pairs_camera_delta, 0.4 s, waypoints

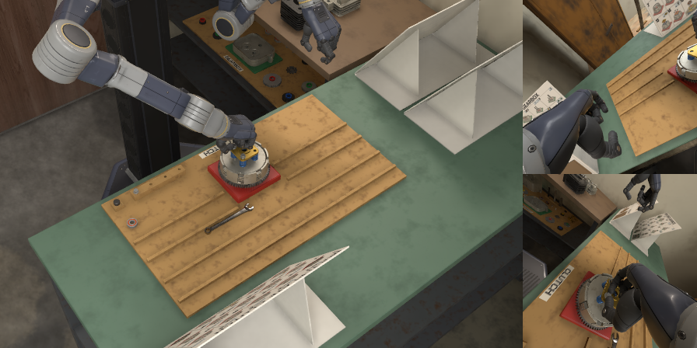R -63 -62 1617, -1 63 78, 79 -47 39, 0, tips 18 36 106, 19 56 108, 6 45 63, -10 43 56, -22 42 51. L 141 -302 1705, -3 65 76, -62 -61 50, 24, tips 16 -20 106, 16 -74 108, 6 -44 74, -10 -40 66, -22 -39 59. Base. Camera 1303, 3 -65 -76

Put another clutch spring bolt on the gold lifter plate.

R: position x=-1 y=-1 z=+0 rotation rx=-1.1 ry=+20.6 rz=+24.4 thumb thumb_x=+1 thumb_y=+7 thumb_z=-4 index index_x=+0 index_y=-7 index_z=-4 middle middle_x=+0 middle_y=+0 middle_z=+0 ring ring_x=+0 ring_y=+0 ring_z=+0 little little_x=+0 little_y=+0 little_z=+0 | L: position x=+1 y=+0 z=+0 rotation rx=-0.1 ry=+0.2 rz=+0.5 grip=+1 thumb thumb_x=+0 thumb_y=+0 thumb_z=+0 index index_x=+0 index_y=+0 index_z=+0 middle middle_x=+0 middle_y=+0 middle_z=+0 ring ring_x=+0 ring_y=+0 ring_z=+0 little little_x=+0 little_y=+0 little_z=+0 | base forward=+0 left=+0 turn_left=+0.0
